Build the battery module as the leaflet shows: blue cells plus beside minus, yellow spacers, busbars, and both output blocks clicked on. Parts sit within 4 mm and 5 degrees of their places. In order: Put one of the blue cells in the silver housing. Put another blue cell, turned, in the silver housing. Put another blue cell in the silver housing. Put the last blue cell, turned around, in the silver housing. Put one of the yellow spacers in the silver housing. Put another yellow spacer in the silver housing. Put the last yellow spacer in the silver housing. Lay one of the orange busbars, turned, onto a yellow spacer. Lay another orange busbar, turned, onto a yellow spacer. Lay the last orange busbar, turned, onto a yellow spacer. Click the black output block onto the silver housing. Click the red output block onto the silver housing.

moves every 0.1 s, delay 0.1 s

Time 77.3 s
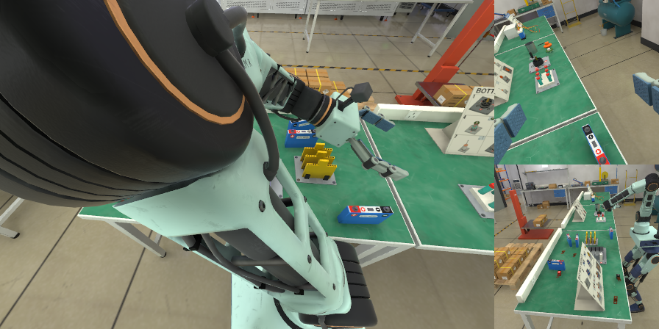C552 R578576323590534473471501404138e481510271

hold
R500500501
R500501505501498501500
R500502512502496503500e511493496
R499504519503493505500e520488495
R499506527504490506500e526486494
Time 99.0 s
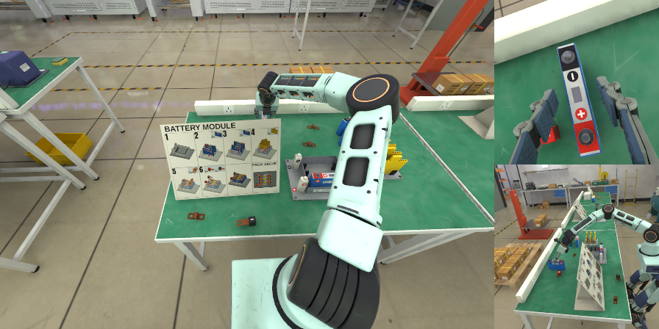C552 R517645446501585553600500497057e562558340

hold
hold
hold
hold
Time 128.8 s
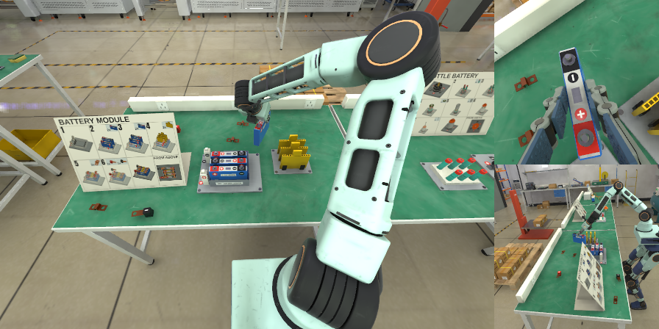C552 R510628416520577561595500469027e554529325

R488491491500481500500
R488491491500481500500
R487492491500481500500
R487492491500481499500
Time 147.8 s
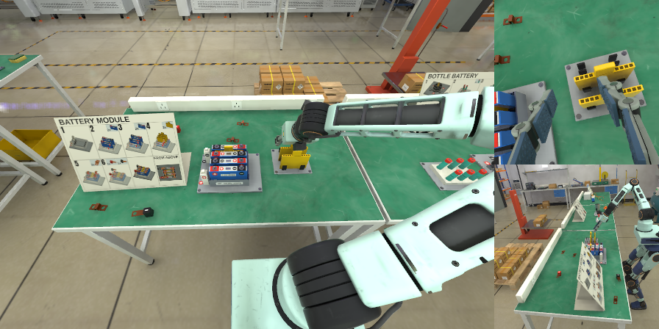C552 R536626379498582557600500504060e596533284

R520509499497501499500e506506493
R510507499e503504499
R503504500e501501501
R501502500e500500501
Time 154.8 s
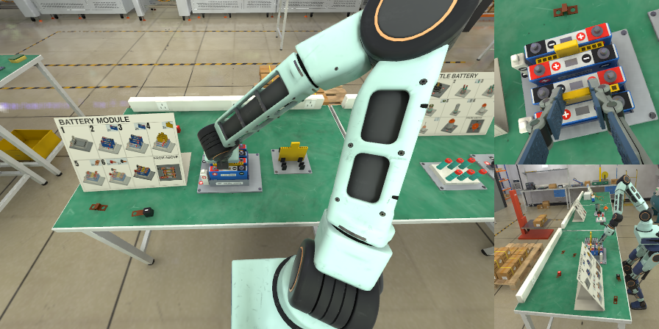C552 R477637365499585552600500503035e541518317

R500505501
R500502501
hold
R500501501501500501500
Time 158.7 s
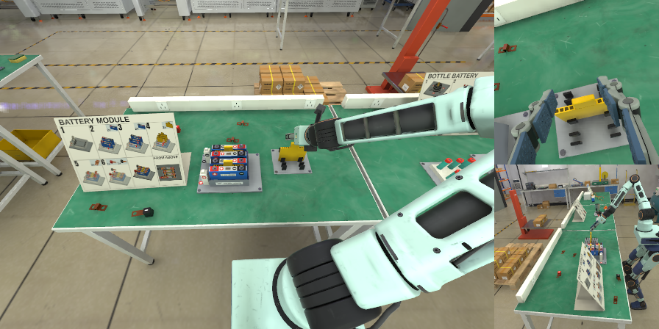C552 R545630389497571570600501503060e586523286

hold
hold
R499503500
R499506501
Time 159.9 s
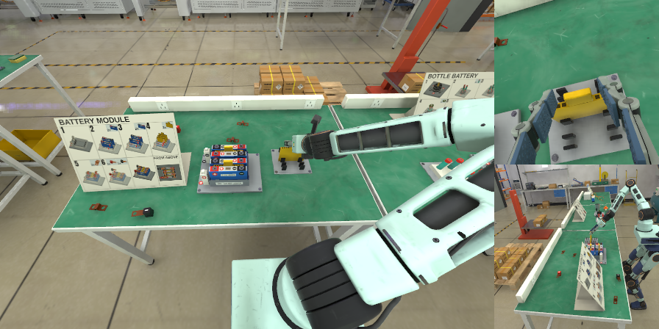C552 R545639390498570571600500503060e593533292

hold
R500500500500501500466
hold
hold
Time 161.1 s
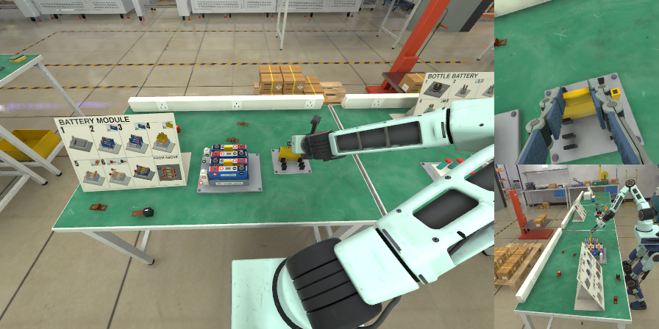C552 R545640390499570571600500502035e593534293

hold
R500495500
R500489500
R500479500
R500470500
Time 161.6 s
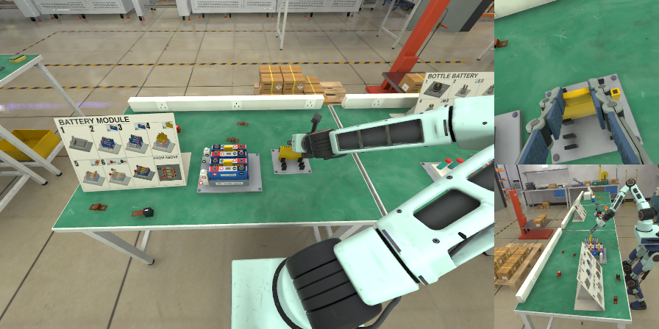C552 R545636390498570571600500502035e590528290

R499463500
R497459500
R490462498
R482469496
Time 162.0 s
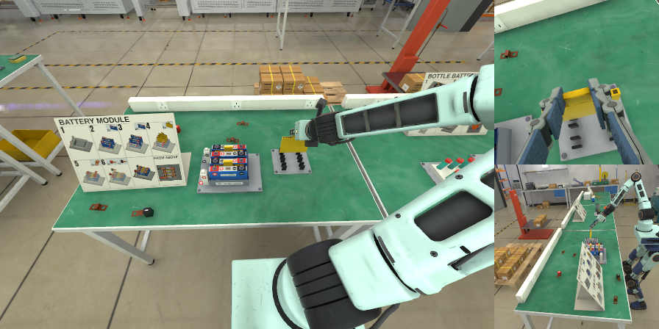C552 R544620390499570571600500502035e573511280

R471477493
R461484491500499500500
R454489490
R451492489
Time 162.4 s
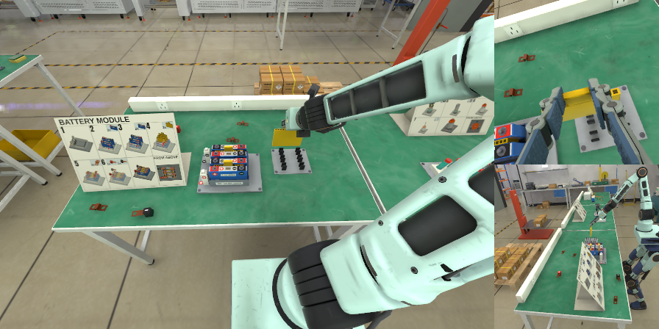C552 R530611387498570571600499503035e555503276

R450492488
R450492488
R450492488
R450492488
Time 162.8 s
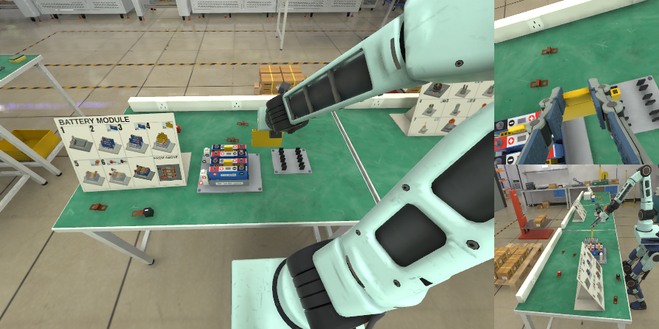C552 R509607381499570571600499502035e538498274

R449492488e478498497
R450492488500500501500e499501510
R457497489e509504522
R463502491e506505526
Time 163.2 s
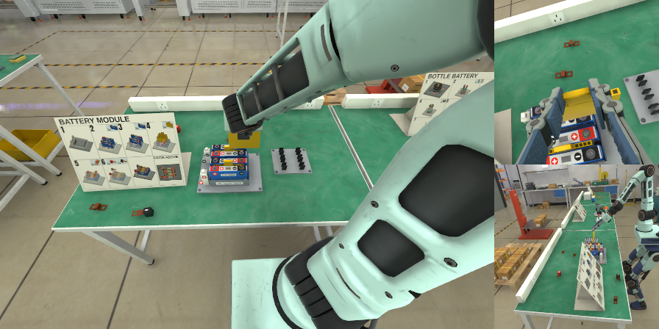C552 R490604377499570571600499502035e532498274

R472508494e503506528
R481511496
R491512498500499501500
R497511499
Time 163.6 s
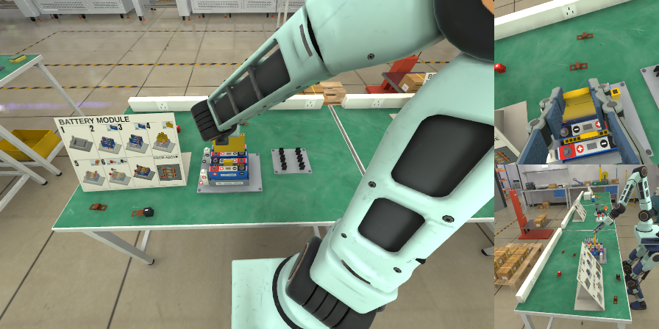C552 R477608374498571571600500503035e534501288

R499506500
hold
R500500500
hold
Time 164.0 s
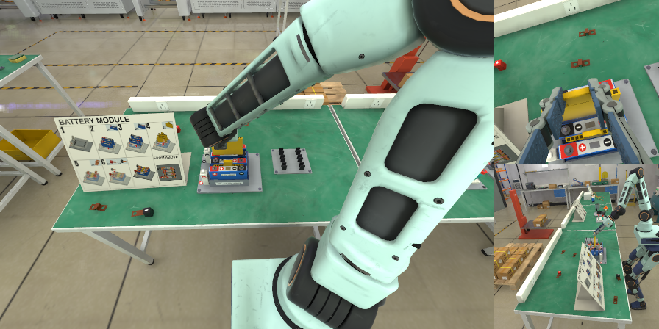C552 R477610374498571571600500503035e535502291

hold
R500502500
R500505501
R500510501499500499500
R501514501
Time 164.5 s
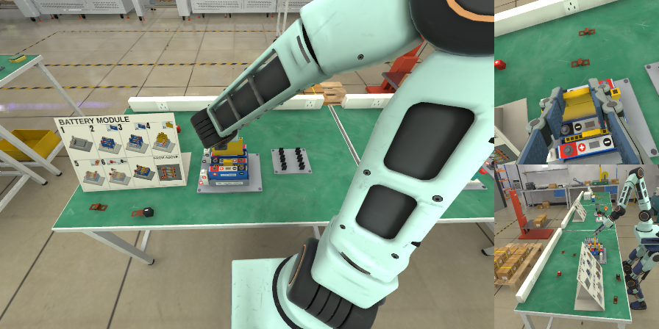C552 R477611374498571571600500503035e535503292

R500518501
R500522500
R500524500
R500524500
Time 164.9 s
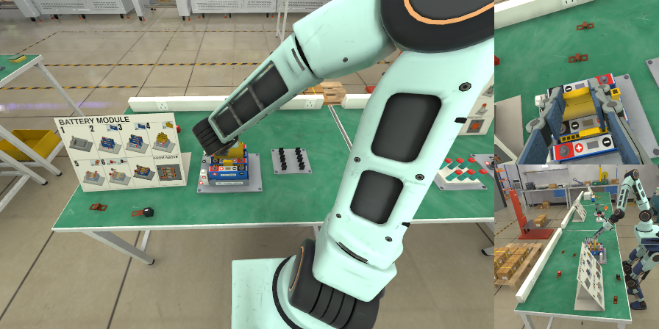C552 R477620374498571570600499503035e536508305

R500523500
R500523500
R500524500e500519527
R500523500
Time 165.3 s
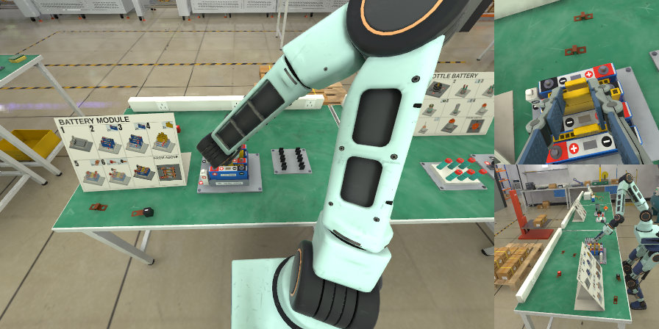C552 R477630374499571570600499503035e535516316

R500520500
R500515500
R500510500
R500506501
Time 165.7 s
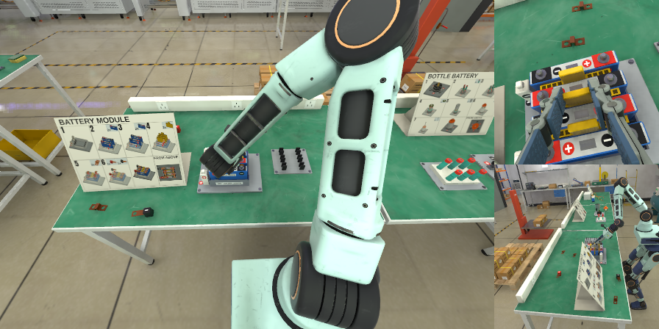C552 R477638374499571570600499503035e534521323

hold
hold
R500501501
hold
hold
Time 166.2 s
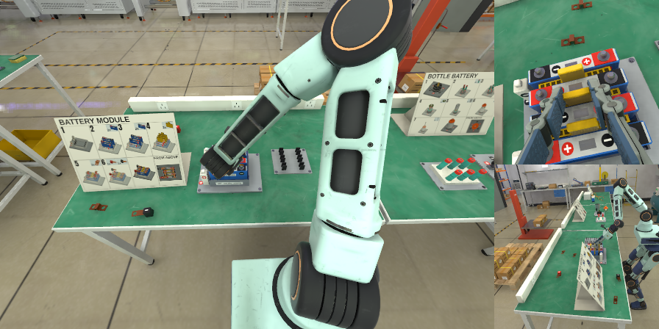C552 R477638374499571570600499503035e534521323

hold
R500500500
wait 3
R500500501500500500510
R500501501
R500502500
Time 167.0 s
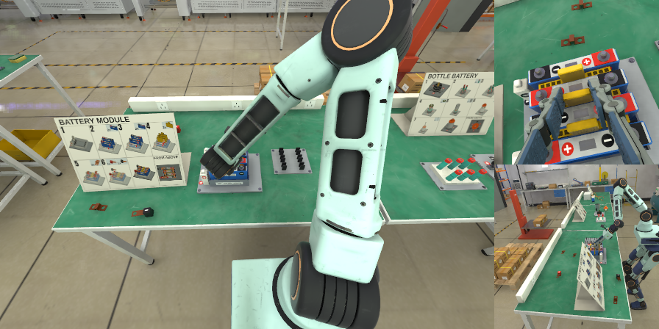C552 R477639374499571570600499503045e534521323

hold
hold
R500499500
R500498500
R500495500
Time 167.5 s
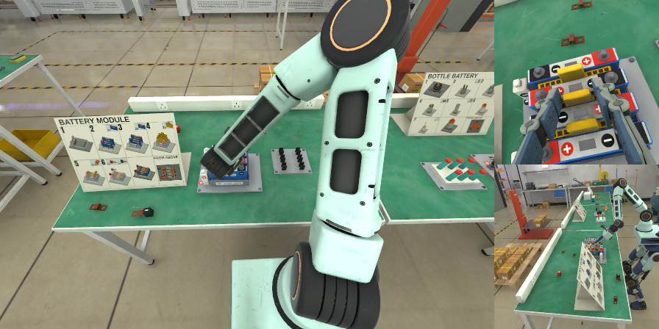C552 R477639374499571570600499503045e534521323

R500490500
R500483500
R500476500
R500472501500498500500
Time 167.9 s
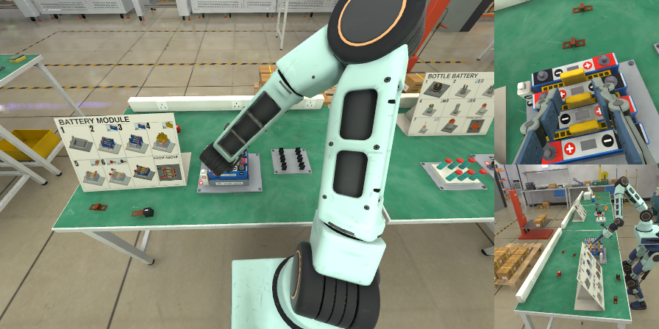C552 R477633374499571570600499503045e535515315

R501473505500496500500
R501482512500492500500
R500493519500487500500e519498492
R501505527500481500500e528509507
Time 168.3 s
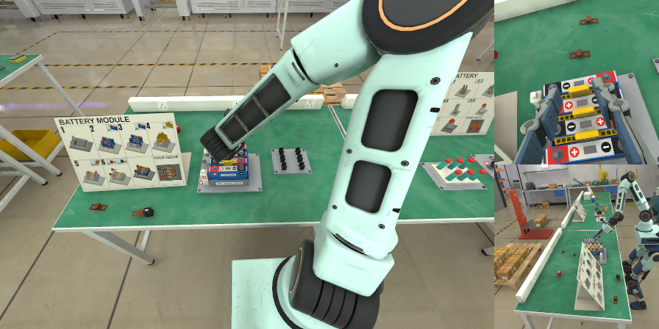C552 R477623378492571570599499512045e540510307

R502514532500477500503e535518518
R503518534500475501500
R503520534500474501500
R503520534500474500500
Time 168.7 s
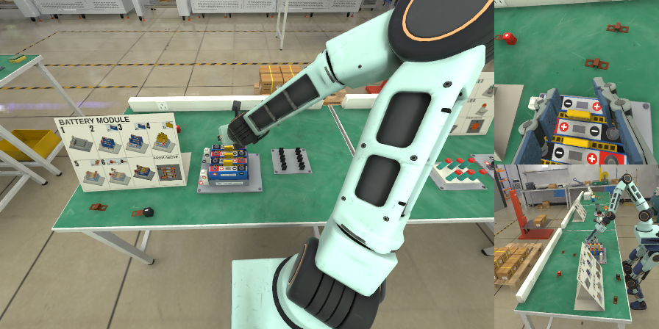C552 R477628389472571564591500541048e551516312

R502521535500474500500
R502521534500474500500
R502520533500475501500
R502520533500475501500
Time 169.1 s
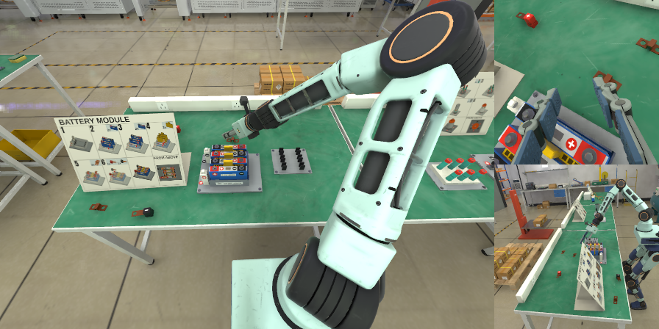C552 R478637404449571548569500573048e558528322

R502521534501475500500
R502521533501475500500
R501521530500476500500
R502522526500480500500
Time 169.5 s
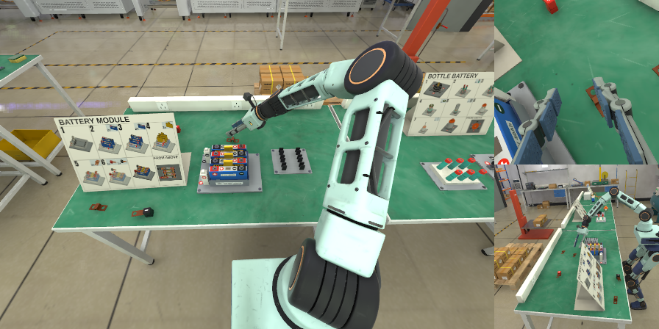C552 R480646420433571522532501595048e553550340

R501520519500486500500
R501514511501492500500
R500510506501497500500
hold
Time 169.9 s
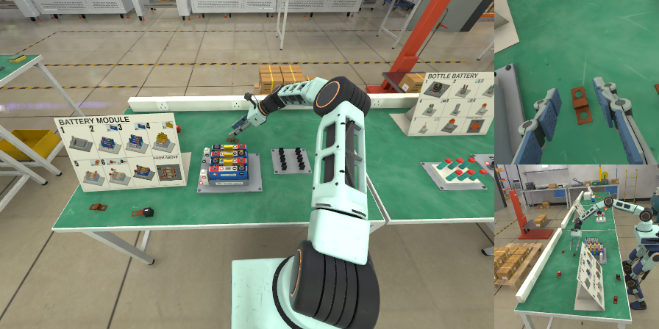C552 R480654427430571508513501599048e548564346

R500501501
hold
hold
R499502500
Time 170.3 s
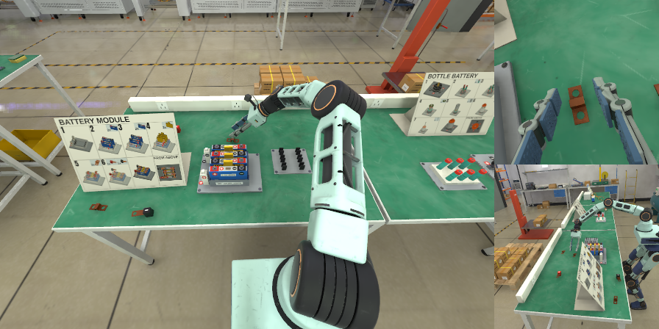C552 R480655428430571509513501599048e548564346

R499505499500499500500
R498511498
R497515497
R497516497
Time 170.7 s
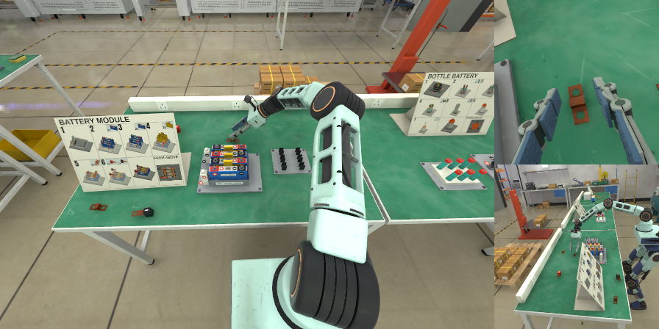C552 R480659427430571508512501599048e548567347

R497515498501499499500
R497512498e502508501
R498508498e503506501
hold
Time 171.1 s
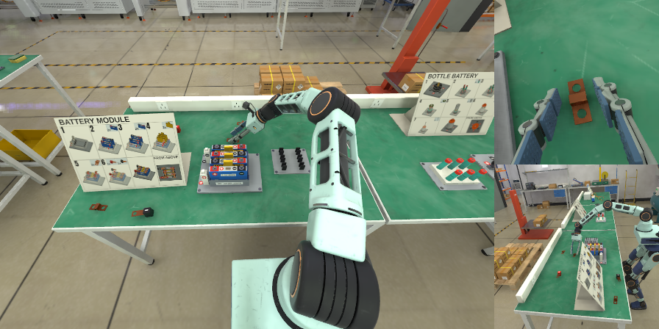C552 R478664426430571508511500599048e548570348

hold
hold
R500500500500500500465
hold
hold
